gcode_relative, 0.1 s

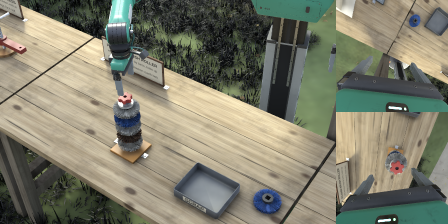R 565 -494 336, -1 3 -100, 100 8 0, 110. L 475 249 486, 0 0 -100, 0 -100 0, 110. Camera 1862 149 1518, -69 -26 -68, -32 95 -3

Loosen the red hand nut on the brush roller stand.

T1 G91 G1 X4.3 Y0.3 Z-1.2 A-0.4 B-0.1 C-1.3 S110.0
